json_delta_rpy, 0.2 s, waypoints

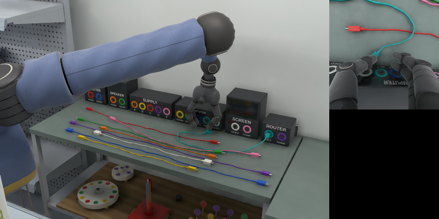R 860 -293 38, -2 10 -99, -29 95 10, 39, tips 0 -31 177, 15 31 178, -15 30 178. Base. Camera -396 -1181 824, 68 60 -42, 65 -76 -2

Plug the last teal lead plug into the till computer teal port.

{"arm": {"position": {"x": -1.6, "y": -1.6, "z": -7.0}, "rotation": {"roll": 0.2, "pitch": 0.3, "yaw": 0.0}, "grip": 0.30, "thumb": {"thumb_x": 0.0, "thumb_y": -7.4, "thumb_z": 1.5}, "index": {"index_x": 0.0, "index_y": -0.5, "index_z": -0.1}, "middle": {"middle_x": 0.0, "middle_y": -0.1, "middle_z": 0.1}}, "base": {"forward": 0.2, "left": 0.0, "turn_left": 0.0}}
